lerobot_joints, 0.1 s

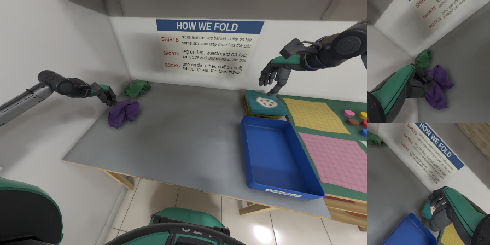R joints 58 52 -32 114 54 -84 28, 542 -216 278, 10 2 -100, 97 22 10, 40, tips 15 19 124, 21 74 125, 4 74 125, -13 75 122, -28 76 109. L joints 6 74 0 108 61 -56 22, 511 418 151, 7 -1 -100, -100 -2 -7, 0, tips 15 -56 119, 25 -52 124, 3 -48 122, -13 -54 122, -28 -55 109. Torso joints 258. Base. Head 9 43. Camera 129 12 528, 64 11 -76, 15 -99 -2
{"right_j1.pos": 57.6, "right_j2.pos": 51.9, "right_j3.pos": -32.1, "right_j4.pos": 113.7, "right_j5.pos": 54.5, "right_j6.pos": -84.4, "right_j7.pos": 28.3, "right_grip.pos": 42, "right_thumb_x.pos": 15.0, "right_thumb_y.pos": 19.3, "right_thumb_z.pos": 124.3, "right_index_x.pos": 21.0, "right_index_y.pos": 74.2, "right_index_z.pos": 125.2, "right_middle_x.pos": 4.0, "right_middle_y.pos": 74.3, "right_middle_z.pos": 124.9, "right_ring_x.pos": -12.6, "right_ring_y.pos": 75.0, "right_ring_z.pos": 122.0, "right_little_x.pos": -27.8, "right_little_y.pos": 76.5, "right_little_z.pos": 109.3, "left_j1.pos": 6.0, "left_j2.pos": 74.2, "left_j3.pos": 0.3, "left_j4.pos": 108.0, "left_j5.pos": 60.9, "left_j6.pos": -55.8, "left_j7.pos": 22.2, "left_grip.pos": 0, "left_thumb_x.pos": 14.7, "left_thumb_y.pos": -56.4, "left_thumb_z.pos": 118.8, "left_index_x.pos": 24.8, "left_index_y.pos": -52.5, "left_index_z.pos": 123.9, "left_middle_x.pos": 3.5, "left_middle_y.pos": -48.0, "left_middle_z.pos": 122.2, "left_ring_x.pos": -12.6, "left_ring_y.pos": -53.6, "left_ring_z.pos": 121.6, "left_little_x.pos": -27.7, "left_little_y.pos": -55.4, "left_little_z.pos": 109.5, "t1.pos": 258.2, "forward.pos": 0.0, "left.pos": 0.0, "turn_left.pos": 0.0, "pan.pos": 8.7, "tilt.pos": 43.0}

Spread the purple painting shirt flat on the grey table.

{"right_j1.pos": 57.9, "right_j2.pos": 51.9, "right_j3.pos": -32.0, "right_j4.pos": 113.8, "right_j5.pos": 54.6, "right_j6.pos": -84.7, "right_j7.pos": 28.3, "right_grip.pos": 42, "right_thumb_x.pos": 15.1, "right_thumb_y.pos": 19.1, "right_thumb_z.pos": 124.3, "right_index_x.pos": 21.0, "right_index_y.pos": 74.3, "right_index_z.pos": 125.2, "right_middle_x.pos": 4.0, "right_middle_y.pos": 73.5, "right_middle_z.pos": 124.8, "right_ring_x.pos": -12.6, "right_ring_y.pos": 75.1, "right_ring_z.pos": 122.0, "right_little_x.pos": -27.7, "right_little_y.pos": 75.8, "right_little_z.pos": 109.3, "left_j1.pos": 0.8, "left_j2.pos": 74.3, "left_j3.pos": 2.7, "left_j4.pos": 107.0, "left_j5.pos": 60.5, "left_j6.pos": -51.9, "left_j7.pos": 21.3, "left_grip.pos": 42, "left_thumb_x.pos": 9.7, "left_thumb_y.pos": -16.4, "left_thumb_z.pos": 123.8, "left_index_x.pos": 27.3, "left_index_y.pos": -73.2, "left_index_z.pos": 126.1, "left_middle_x.pos": 2.5, "left_middle_y.pos": -78.0, "left_middle_z.pos": 125.2, "left_ring_x.pos": -12.6, "left_ring_y.pos": -74.6, "left_ring_z.pos": 121.6, "left_little_x.pos": -27.7, "left_little_y.pos": -77.4, "left_little_z.pos": 109.5, "t1.pos": 256.5, "forward.pos": 0.1, "left.pos": 0.0, "turn_left.pos": 0.0, "pan.pos": 8.5, "tilt.pos": 43.0}
